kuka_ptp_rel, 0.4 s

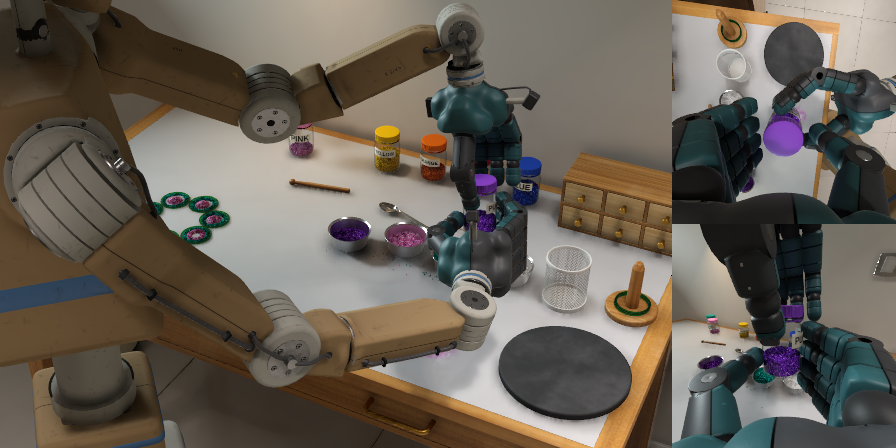R joints 34 -4 46 96 -51 -18, 679 110 234, 46 89 -4, 89 -46 7, 49, tips 0 -42 180, 43 34 183, 14 34 183, -14 34 183, -43 33 183. L joints 55 10 63 -154 106 -114, 682 133 299, 10 -22 -97, -65 -76 10, 72, tips 0 51 180, 43 -47 183, 14 -47 183, -14 -47 183, -43 -47 183. Torso joints 631. Camera 56 -1201 1228, 22 79 -57, 96 -28 -2

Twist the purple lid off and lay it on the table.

R: GRIP(34.5)
L: PTP_REL {A1 4.40, A2 0.17, A3 -5.72, A4 -0.76, A5 2.07, A6 -8.71}
L: GRIP(72.1)
